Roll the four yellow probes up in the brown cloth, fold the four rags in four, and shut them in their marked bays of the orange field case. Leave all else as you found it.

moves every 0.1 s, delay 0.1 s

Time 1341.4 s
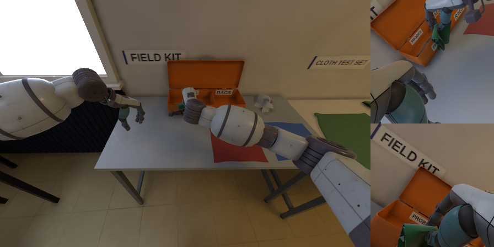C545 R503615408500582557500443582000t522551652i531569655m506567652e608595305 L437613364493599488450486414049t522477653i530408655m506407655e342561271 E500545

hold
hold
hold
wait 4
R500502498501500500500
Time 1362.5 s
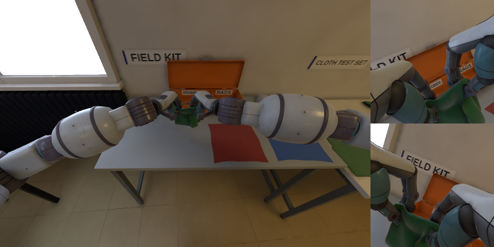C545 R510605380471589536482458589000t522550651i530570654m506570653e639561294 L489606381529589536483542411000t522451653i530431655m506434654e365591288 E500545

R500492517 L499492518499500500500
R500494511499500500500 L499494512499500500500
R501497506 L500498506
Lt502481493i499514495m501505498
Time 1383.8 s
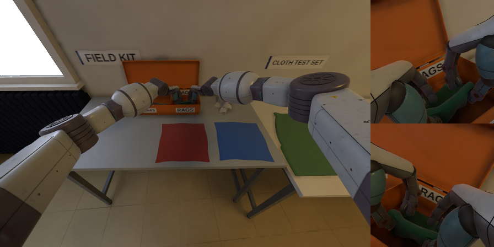C545 R508640447471595507482487598028t521534653i530582654m506583654e590553328 L488641447530595508484513402028t521467653i530418654m506417654e406584320 E500545

R501494498498500501500 L499495498498500500500
R501495498498500501500t500499500i500501500 L499495497498500500500
R501495498498500500500 L500495497498500500500
R500494497498500500500 L500495498498500500500
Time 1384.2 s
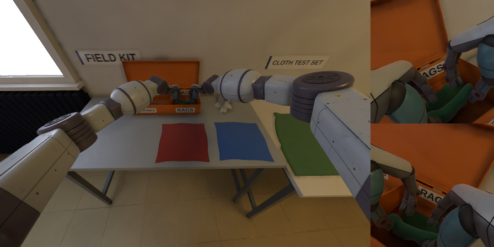C545 R509638446470595505482489598029t521533653i530583654m506583654e591553328 L487639446530595506484511402029t521467653i530417654m506417654e406583320 E500545

R500494497498500500500 L500494498498500500500
R501495498498500500500 L500494498498500500500e498493502
R500495498 L500494498498500500500
R500494498499500500500 L499494498
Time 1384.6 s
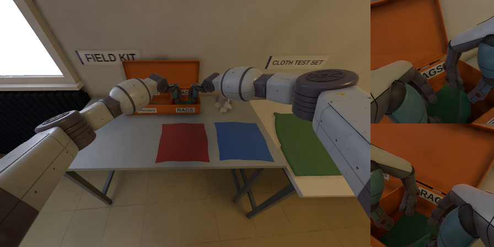C545 R509636445470595503482492598029t521533653i530583654m506583654e592551328 L488637445530595503484508402029t521467653i530417654m506417654e405581320 E500545

R500494498499500500500 L499494498499500500500
R500494498 L499495498499500500500
R500494498499500500500 L500494498498500500500
R500494498498500500500 L500495498
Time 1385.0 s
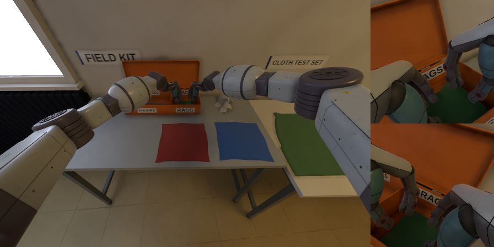C545 R509634444470595502482493598029t521533653i530583654m506583654e593550327 L487635444530595501484507402029t521467653i530417654m506417654e404580321 E500545

R500494499 L500494498
R500494499 L500495498499500500500
R501495498499500500500 L500493498
R501494498 L501493498499500500500
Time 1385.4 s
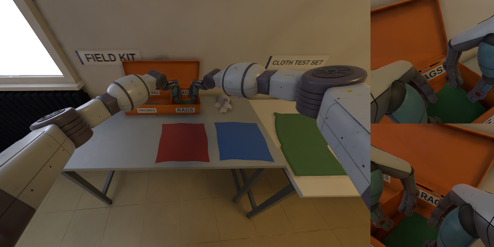C545 R509631443470595500482494598029t521533653i530583654m506583654e593549327 L487632443530595500484505401029t521467653i530417654m506417654e404579321 E500545

R501495498 L500494498
R500494498499499500500 L500495498499500500500
R500495498 L499495498499500500500
R500495498499500500500e501493500 L500494499499500500500
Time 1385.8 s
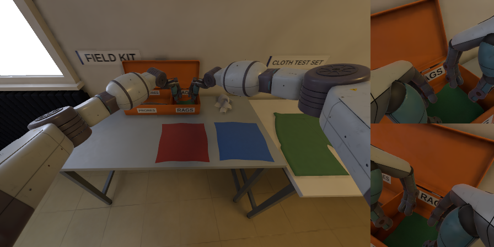C545 R509629443470595499482496598029t521533653i530583654m506583654e594547327 L487630442530595499484504401029t521467653i530417654m506417654e403578321 E500545

R500494498499500500500 L500494499499500500500
R500493498499500500500 L500494498
R500494498499500500500 L499495498499500500500
R501495499499500500500 L499494498498500500500
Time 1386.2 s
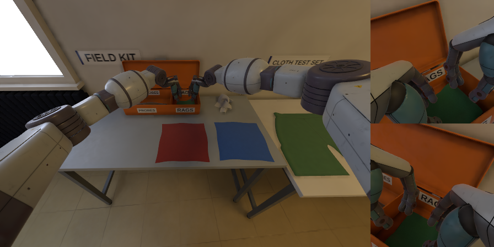C545 R509626442470595498482497598029t521533653i530583654m506583654e595545327 L487627442530595498484503401029t521467653i530417654m506417654e402576321 E500545

R501494499498500500500 L499494499
R502494500 L499494499
R502494499 L498495499499500500500
R502495499499500500500 L498494499498500500500
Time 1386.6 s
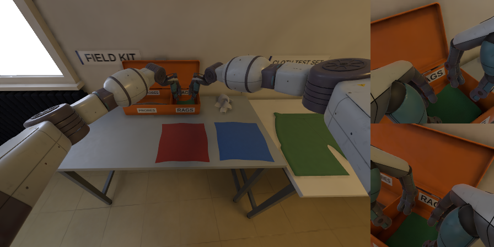C545 R510624441470595496482499598029t521533653i530583654m506583654e596544326 L487625441530595496484501401029t521467653i530417654m506417654e402575321 E500545

R502494499498500500500 L498494499
R502494500 L498494500499500500500
R502494500499500500500 L497495500499500500500
R502495499499500500500 L497494500498500500500
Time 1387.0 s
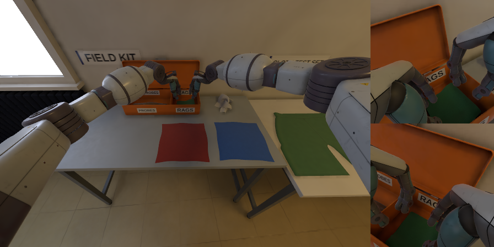C545 R510622441470595494482500598029t521533653i530583654m506583654e596543326 L486623441530595494484499401029t521467653i530417654m506417654e402574321 E500545

R503494499498500500500 L498494499
R503494500 L498494499499500500500
R503494500499500500500 L498495499499500500500
R502495499499500500500 L497495499498500500500e499493502
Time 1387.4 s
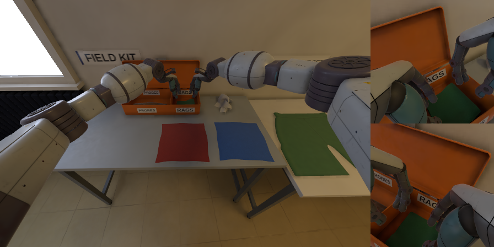C545 R511619440470595492482502598029t521533653i530583654m506583654e597542326 L485620440530595493484497401029t521467653i530417654m506417654e401573322 E500545

R502494499498500500500 L498495499
R502494500 L497494500499500500500
R502495500498500500500 L498494500498501500500
R502495500 L497494500
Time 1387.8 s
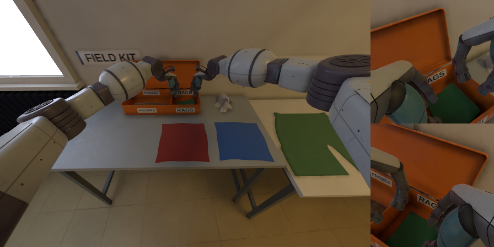C545 R512617440470595490482505598029t521533653i530583654m506583654e597541326 L484618440530595490484495401029t521467653i530417654m506417654e401570322 E500545

R502494499499500500500 L498494499499500500500
R503495499499500500500 L497495499499499500500
R502495499498500500500 L498494499498500500500
R502495499 L498495500
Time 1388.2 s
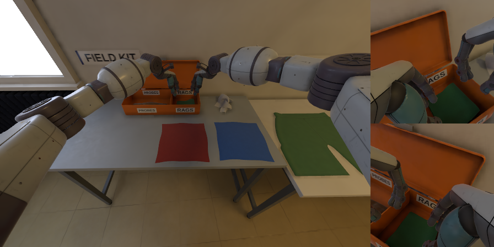C545 R513615440470595489482506598029t521533653i530583654m506583654e598541326 L483616440530595489484494401029t521467653i530417654m506417654e401569322 E500545

R502496500e500494500 L499496500
R502497500
hold
L499500500
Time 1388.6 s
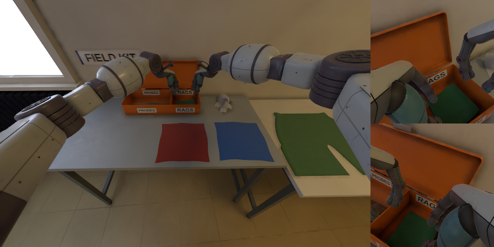C545 R514614439470595487482507598029t521533653i530583654m506583654e598539326 L483614439530595488483492402029t521467653i530417654m506417654e401568322 E500545

hold
R500500500t500499500i500501500m500501500 Lt500501500i500499500m500499500
R500500496 L499500495
R501501490501499499500t500498500i500501500m500502500 L498501489501501501500t500502500i500498500m500498500
R502501481503498498500i500501500 L496501481503502502500
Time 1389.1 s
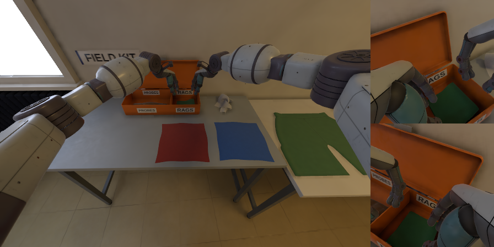C545 R514614438470595488482507598031t521532653i530584654m506584654e598539325 L482614438530595488484492402030t521467653i530417654m506416654e400569322 E500545

R502501474505497498500i500501500m500502500 L496501474505503502500t500502500i500498500m500498500
R504502466506497497500t500498500i500503500m500503500e528484485 L493502466506503503500t500503500i500497500m500497500e466503481
R504502460506496497500i500502500m500501500e530482483 L493503461506504503500m500498500e463502478
R504501457507495497500t500496500i500504500m500503500e530484482 L492502458507504503500t501504500i500497500m500497500
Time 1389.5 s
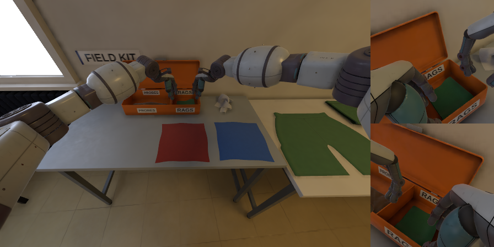C545 R515615428475597494478500598036t521530653i530586654m506587654e607535321 L480615427525597494480499402036t521470653i530414654m506413654e389571316 E500545

R504504456506495497500t500498500i500501500m500501500e530491481 L491504458506504504500t501502500
R504503457506496496500t500496500i500504500m500504500e529496481 L492503459507504504500t500504500i500497500m500497500
R505503458506496496500t500499500i500501500m500501500e526499482 L493504459506505504500t500502500
R505505458506495496500t501496500i500504500m500504500e526502481 L492505458506505503500t500504500i500496500m500496500
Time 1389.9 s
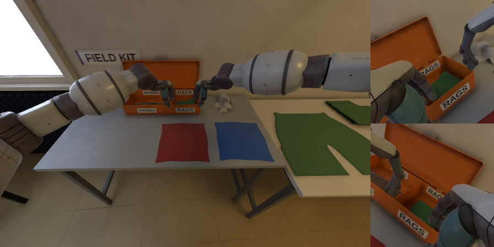C545 R518615411480598503472491596042t521527653i530590654m506590654e619530313 L476616411520598504475509404043t521474653i530410654m506410654e375571306 E500545

R504503458507495497500t501498500i500501500m500501500e526505480 L492501459507505503500t500502500i500498500m500498500
R504504457507496496500t500495500i500504500m500504500e524509481 L491504458506504504500t500504500i500496500m500496500
R505504457506496496500t500499500i500501500m500501500e524510480 L492504458506504504500t500502500i500499500m500499500
R505503458506495496500t500496500i500504500m500504500e522509480 L492503459507504504500t500504500i500496500m500496500
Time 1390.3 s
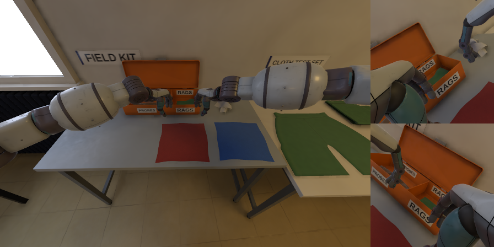C545 R520617394485598513466482592049t521523653i530593655m506593654e630532305 L473618394515598512468517407050t521477653i530406654m506406654e363573296 E500545

R505505458507495497500t500499500i500501500m500501500e522512479 L492504459507505503500t500502500i500499500m500499500
R504505458507496497500t500496500i500504500m500504500e521514479 L493504458507504503500t500504500i500496500m500496500
R504507458508497498500t500499500i500501500m500501500e521518478 L493506458507503502500t500501500i500499500m500499500
R502509458509498501500t500496500i500504500m500504500e521525476 L495508459509502499500t500504500i500496500m500496500
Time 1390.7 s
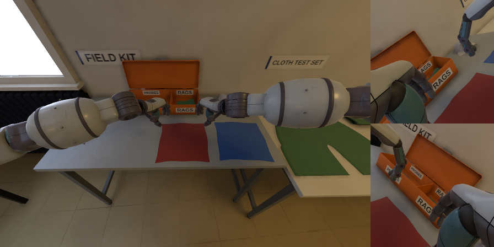C545 R522618377488597523460474588055t521520653i530596655m506596655e640538297 L469619377512597523462525411057t521481653i530403654m506403654e354573284 E500545

R502514458511499504500t500499500i500501500m500501500e521534473 L497513459511501496500t500502500i500499500m500499500
R502515459512500506500t500496500i500504500m500504500e520538470 L499514459512501495500t500505500i500496500m500496500
R501516458512500506500t500499500i500501500m500501500e518537470 L500514459512500494500t501501500i500499500m500499500
R501516459512500506500t500496500i500504500m500504500e515536470 L500514459513500494500t501504500i500496500m500496500
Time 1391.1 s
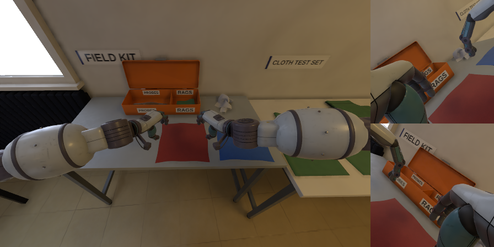C545 R523622361483591538461458582061t521518653i530599655m506599655e648550286 L468623361517591537462541417064t521484653i530400654m506400654e346578269 E500545

R501517459512500506500t500499500i500501500m500501500e514535470 L500516458513500494500t500501500i500499500m500499500
R501516459513500506500t500496500i500504500m500504500e512534470 L500515460513500494500t500504500i500496500m500496500
R501517459513500506500t500499500i500501500m500501500e509532472 L500516460513500494500t500501500i500499500m500499500
R501520460513500506500t500496500i500503500m500503500e506531474 L500517461513500494500t500504500i500496500m500496500
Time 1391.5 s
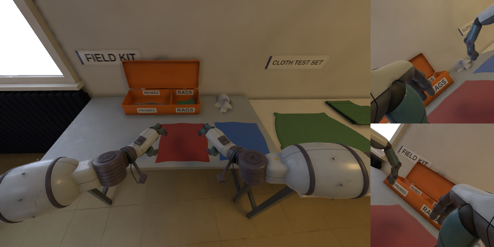C545 R523628345475581553465441573067t521515653i530602655m506602655e654563274 L469629345524582553466558426069t521487653i530397654m505397654e341585252 E500545

R500522461513499506500t500499500i500501500m500501500e503531476 L500520462513499494500t500501500i500500501m500499500
R500525462513500506500t500496500i500504500m500504500e501531480 L500523463514499493500t500504500i500497500m500497500
R500526463513500506500t501499500i500501500m500501500e498530483 L501524463514500493500t500501500i499500500m501500500
R500528466513500506500t501496500i500503500m500503500e494530487 L501526466513500494500t500504500i500496500m500496500
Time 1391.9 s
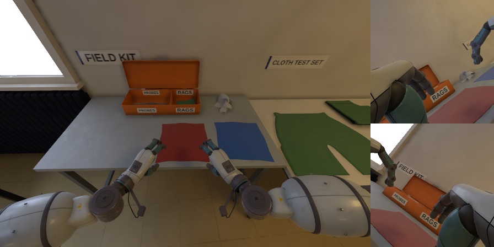C545 R523635329469567567471426561073t521512653i530605655m506605654e656575264 L469636329530568567472574438075t521490653i530395655m505394654e340592236 E500545

R500532470512500506500t500499500i500501500m500501500e491531491 L501530471513500494500t500500501i500499500m500499500
R499538481510500505500t500496500i500504500m500504500e488532497 L501537482511500495500t500503500i500496500m500496500
R499542494508500504500t500499500i500501500m500501500e484530503 L501542494509500496500t500501500i500499500m500499500
R499542508506500503500t500496500i500503500m500503500e483525509 L500541508507499497500t500504500i500496500m500496500
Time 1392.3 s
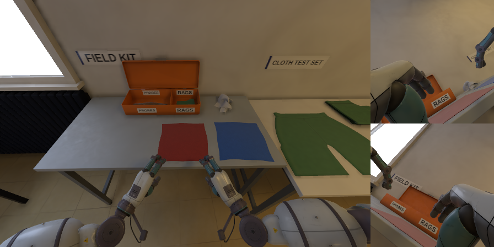C545 R522646320464553577477415548078t521509653i530608655m506608654e652588260 L470647319535553577478585452080t521492653i530391655m506391654e343600226 E500545

R500537518505500502500t500494500i500505500m500505500 L500536517505500498500t500505500i500496500m500496500
R500526528 L500525527i500496500m500496500
R500515535 L500515535
R500508535e492499515 L499509535
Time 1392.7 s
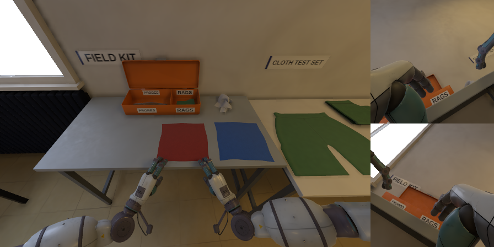C545 R522659328462547580480412542088t521504653i530613655m506612654e646596263 L470660327537547580480588457089t521497653i530387655m506387654e349610227 E500545

R500507531e493499514 L499507531
R500505523e495499510 L499505523
R500503515e497500506 L500503516
R501501507 L500501507
